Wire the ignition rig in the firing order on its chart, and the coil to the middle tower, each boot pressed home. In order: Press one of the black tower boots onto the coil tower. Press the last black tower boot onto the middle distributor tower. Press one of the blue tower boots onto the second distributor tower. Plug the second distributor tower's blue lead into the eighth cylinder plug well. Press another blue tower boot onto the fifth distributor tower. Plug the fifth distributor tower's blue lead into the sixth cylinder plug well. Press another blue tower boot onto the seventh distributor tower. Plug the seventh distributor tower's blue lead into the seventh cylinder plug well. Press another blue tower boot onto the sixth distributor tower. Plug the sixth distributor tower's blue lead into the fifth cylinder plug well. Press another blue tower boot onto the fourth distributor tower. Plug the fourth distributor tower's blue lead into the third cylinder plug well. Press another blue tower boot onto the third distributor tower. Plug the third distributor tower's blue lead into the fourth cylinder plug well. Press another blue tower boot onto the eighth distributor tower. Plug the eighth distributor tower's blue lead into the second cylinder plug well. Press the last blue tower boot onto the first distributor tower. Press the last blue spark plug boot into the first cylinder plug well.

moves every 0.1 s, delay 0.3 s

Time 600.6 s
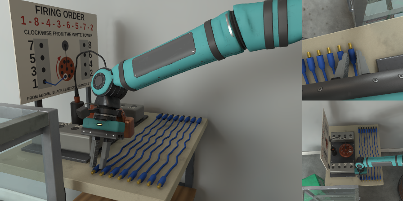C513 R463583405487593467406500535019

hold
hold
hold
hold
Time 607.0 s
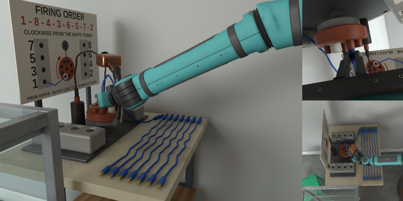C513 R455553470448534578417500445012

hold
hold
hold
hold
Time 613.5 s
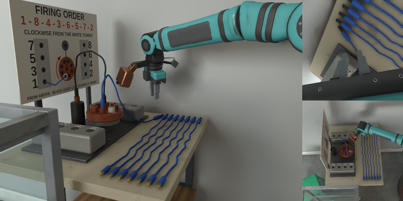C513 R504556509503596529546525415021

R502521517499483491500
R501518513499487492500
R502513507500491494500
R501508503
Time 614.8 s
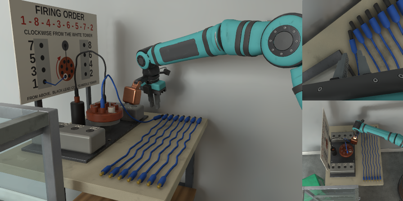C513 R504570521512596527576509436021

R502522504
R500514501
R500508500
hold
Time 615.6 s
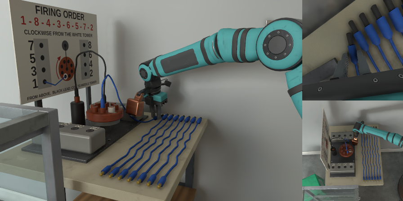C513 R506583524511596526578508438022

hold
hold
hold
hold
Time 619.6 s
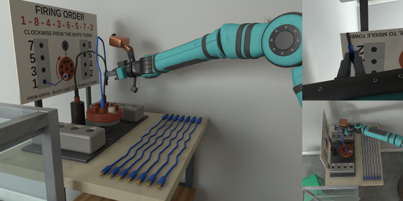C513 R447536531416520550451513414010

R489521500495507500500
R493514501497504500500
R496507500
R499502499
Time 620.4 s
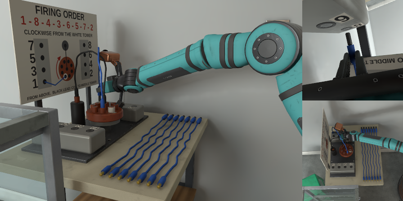C513 R440552532427528562435500424013

hold
R501499499499500498500
R501500498498500498500
R501500498497500497500
R501501499498500497500
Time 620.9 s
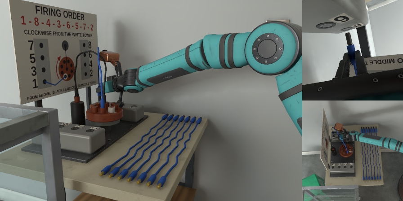C513 R439552532427528562435500424015

R502502499
R502504499
R501504499
R500504499
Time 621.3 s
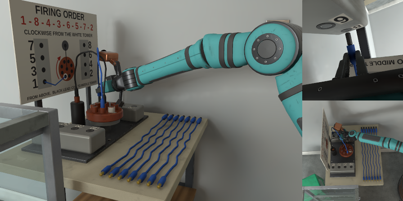C513 R439553532428532561435500424015

R500502500
R500501499
R501502497
R502503498
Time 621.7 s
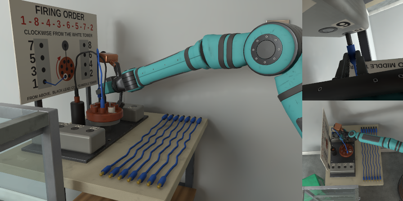C513 R439555532428533561435500424015

R503503499
R502504500
R501506500
R500506499
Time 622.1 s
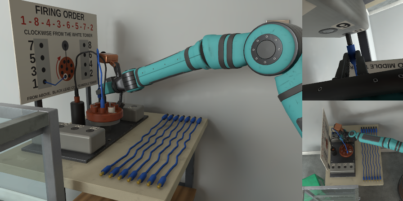C513 R439555532428533561435501424015

R500505499
R500506499
R500507500
R501508500
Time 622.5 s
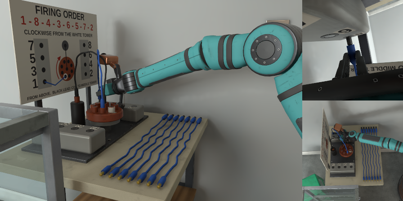C513 R440557532428533561435500424015

R501508500
R501509500
R500510499
R500512500
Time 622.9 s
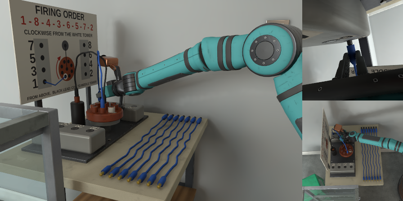C513 R440558532428533561435500424015

R500513500
R500512500
R500511500
R500513500
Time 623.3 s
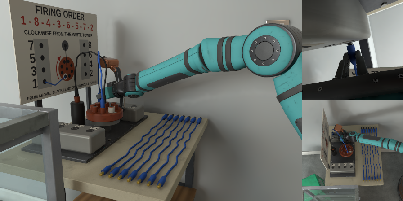C513 R440560532428532561436500424015

R500515500
R500499500500500500500
R500499500499500499500
hold
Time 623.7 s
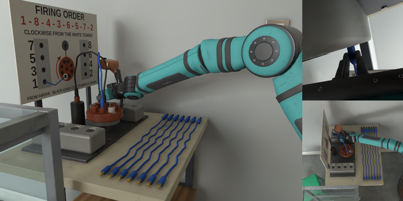C513 R440561532428532561436500424015

hold
hold
hold
R501497500500501499500
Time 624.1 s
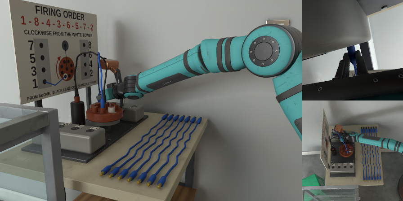C513 R440561532428532561436500423015

R501496500
hold
R501495499
hold
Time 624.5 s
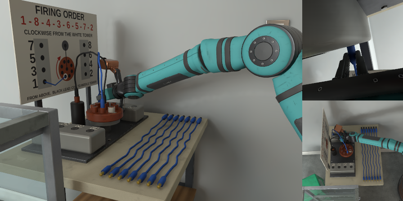C513 R440561532428533561436500424015

hold
hold
R501498499
hold
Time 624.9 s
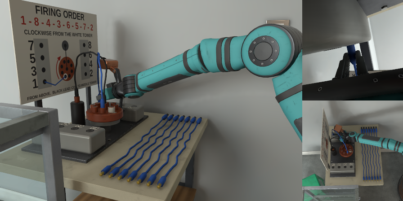C513 R440561532428534561435500424015

R501498499500500500500
hold
hold
hold
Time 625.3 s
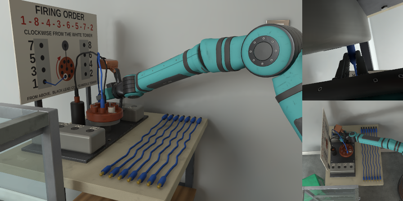C513 R440561532428533561435500424015

hold
hold
R501498499500500500510
R501498499500500500507
hold
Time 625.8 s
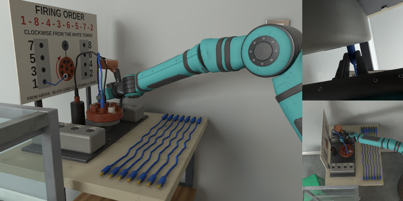C513 R440561532428534561435500424015

R504497496501500501500
R510494491501499501500
R519490483501496501500
R527488476501493501500
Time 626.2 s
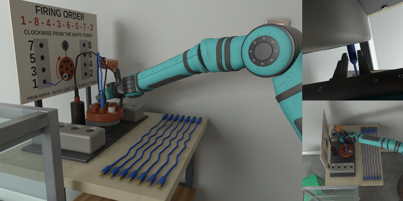C513 R440561532428534561435500424022

R531488472499490501500
R533490471495489501496
R534491471491488502500
R535492468488486503500
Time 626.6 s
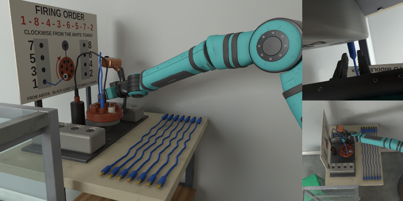C513 R444559528426532559438501422022

R537493464485484504500
R539494462483483504500
R541497460481485503500
R542501458479488500500
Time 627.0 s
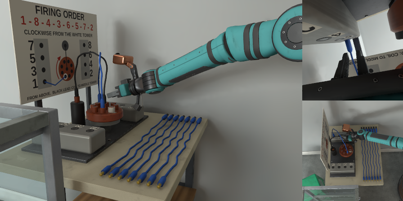C513 R455556518418534546449493414018

R541504456478492498500
R538508456477496495500
R534511458477500493500
R530513459477503491500
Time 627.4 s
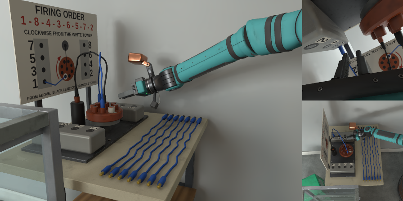C513 R469555505410537523465472410018

R524513461478505490500
R520512462479507489500
R515511462480508489500
R510509462481509489500
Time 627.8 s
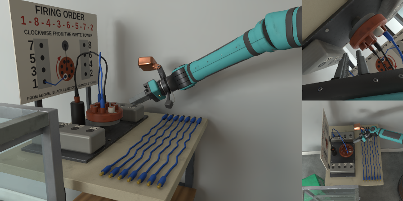C513 R481558490413547510464451420018

R505507462481509488500
R500504462482509488500
R495501463482509488500
R491498463483510488500
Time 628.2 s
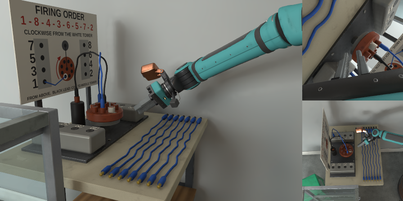C513 R486563477420559504451439438018

R486495463483509488500
R483494463484509488500
R481493463484509487500
R480493462484510486500
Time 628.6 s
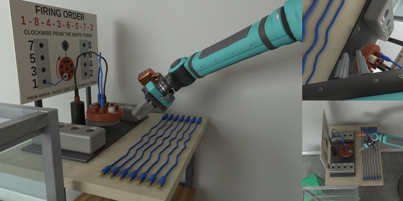C513 R485564465429570499436435458018

R479492461484510486500
R479492460485511485500
R479493458485511485500
R481495456486511484500
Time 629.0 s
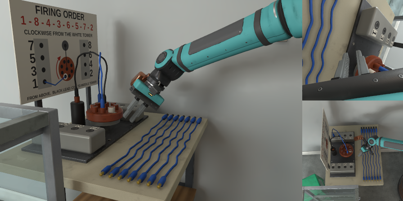C513 R478562452440579492423439479018

R484498455486511484500
R488501455487511483500
R493504454488511483500
R498508454489510482500
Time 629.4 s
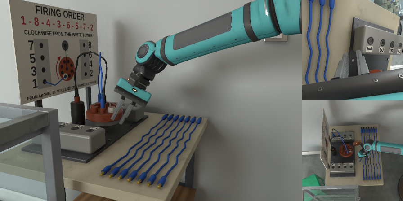C513 R471561438453587484412452500018

R502511456491510481500
R506514459492510480500
R507516464493510482500
R508518469492509486500
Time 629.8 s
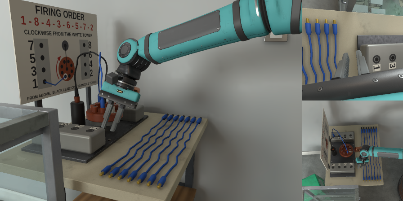C513 R467562423468592476406472518018

R507518477493506491500
R506515485495504496500
R504510492
hold
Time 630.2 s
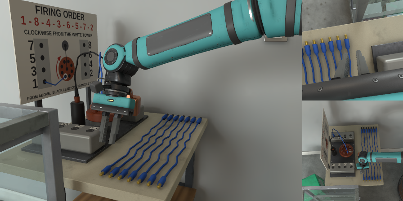C513 R469568410485594470405495532018

hold
hold
R500500498
R498511493
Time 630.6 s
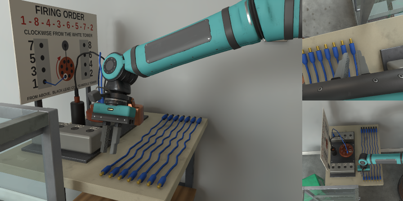C513 R470572406487593467406500535018

R496522487
R496526488
R499522492
R500514497
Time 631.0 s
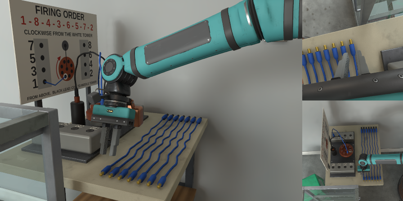C513 R470574405487593466406500535018

R501509499
hold
hold
hold
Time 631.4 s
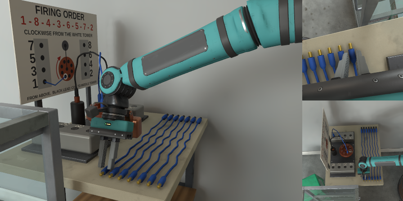C513 R469582403487593466406500535018

R501499499500500500482
hold
hold
hold
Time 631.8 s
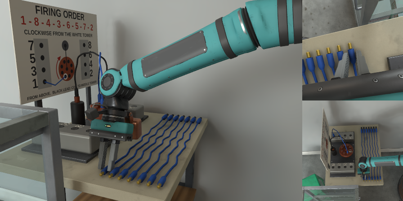C513 R469583403487593466406500535018

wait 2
R501489499502498501500
R501479500503496503500
R501465500506493506500
R501456501507490509500
R500450502510487511500
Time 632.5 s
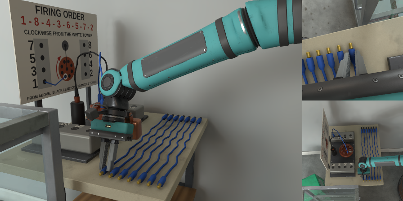C513 R469583403487593467406500535012

R500448504511486512500
R499451504512485513500
R500455504512485513500
R500458504512484513500
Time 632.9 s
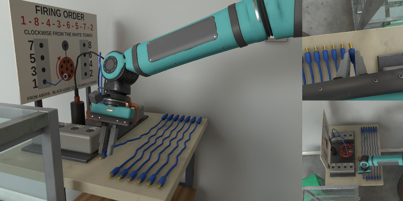C513 R469570403482595472403489524012

R500461504511484513500
R500464504511484513500
R500466504510484513500
R500468507510483513500
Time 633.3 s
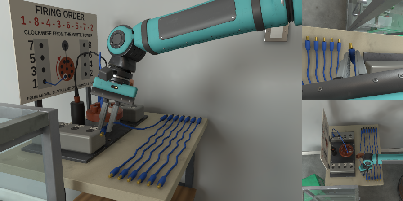C513 R468554405472594482404473503012

R501470511509483513500
R501474518509483513500
R501478524509483512500
R501482531510483513500
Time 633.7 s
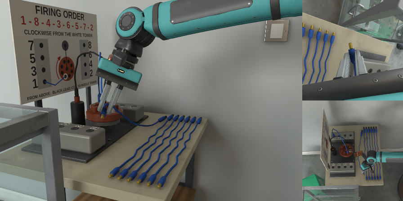C513 R468542407462591487411460480012

R501486536510483513500
R502489540510483513500
R502491543510483513500
R502494545511483513500
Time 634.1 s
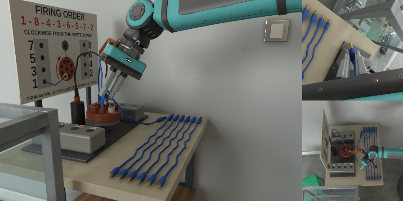C513 R468534415451586487424451457013

R502496547511484513500
R502497548511484513500
R502497549511484513500
R501499550511484513500
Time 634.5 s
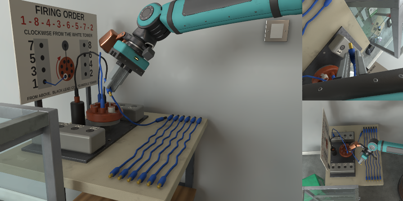C513 R468532430441580486443447437013

R500499551511485513500
R499501551511485514500
R498500551512485514500
R498502552512485514500
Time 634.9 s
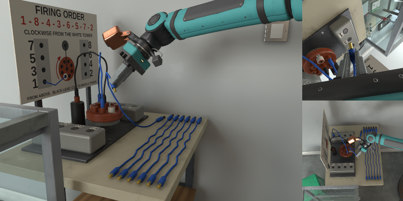C513 R469531447433572484465450421013

R496502552512485514500
R494504552512486514500
R491505551512486514500
R486506547513487515500
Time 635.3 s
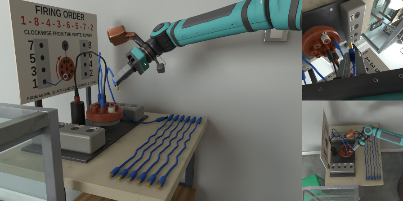C513 R468532465425563480488458410013

R479508541513488516500
R470513529513489516500
R464517515513490516500
R463521502512491515500
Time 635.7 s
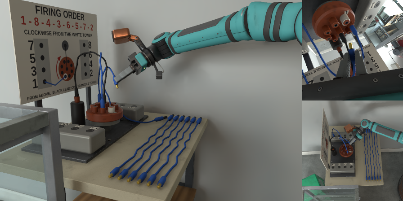C513 R465534483419554475510471405013

R467522493510492513500
R477521492507494510500
R485517493505495507500
R493510495
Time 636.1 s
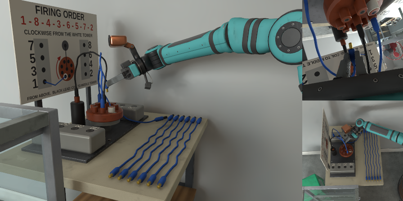C513 R454540490414542472526490404013

R497503497
hold
hold
hold
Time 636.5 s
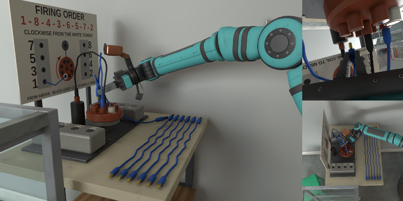C513 R447547488412536469533499406013

R501499499
R502500499501499501500
R503501498
R503502498500500501500
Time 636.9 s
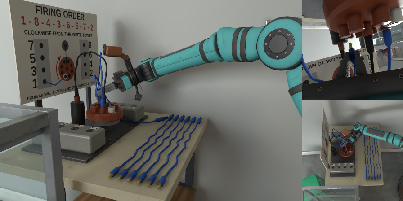C513 R446547488412536469533500406013

R502503498500500501500
R501505499
R501506500
R500504500
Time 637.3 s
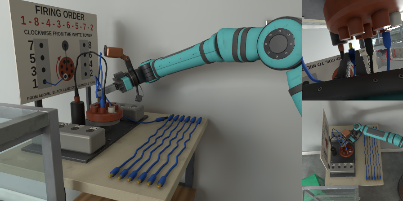C513 R447548488412535469534500406013

R499502500
R500501498
R501502497
R503501498
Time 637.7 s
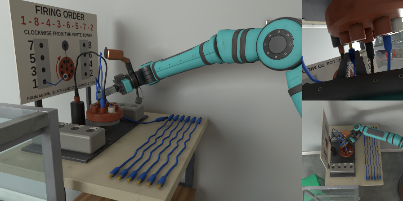C513 R447550488412535468534501406013

R503502500
R503503500
R502505499
R501506499
